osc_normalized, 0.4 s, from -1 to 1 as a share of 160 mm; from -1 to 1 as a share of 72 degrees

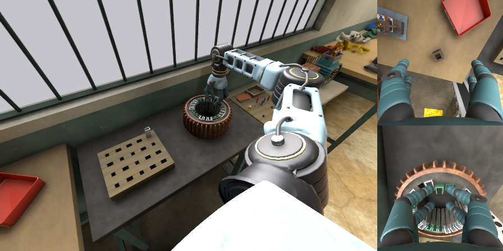R 416 -609 126, 1 0 -100, -100 2 -1, 23, tips 18 -19 131, 19 19 131, -19 19 131, -19 -19 131. L 511 294 287, 0 0 -100, 0 -100 0, 112, tips 19 66 131, 19 -66 131, -19 -66 131, -19 66 131. Base. Head -49 46. Camera 106 -62 592, 45 -52 -72, -75 -66 0

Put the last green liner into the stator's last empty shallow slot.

[0.081, -0.025, 0.101, -0.002, -0.042, 0.008, 0.60, 0.000, 0.000, 0.000, 0.000, 0.000, 0.000, 0.000, 0.000, 0.000, 0.000, 0.000, 0.000, 0.000, 0.000, 0.000, 0.000, 0.000, 0.000, -1.00, 0.000, 0.000, 0.000, 0.000, 0.000, 0.000, 0.000, 0.000, 0.000, 0.000, 0.000, 0.000, 0.000, 0.000, 0.000, 0.000, 0.000]
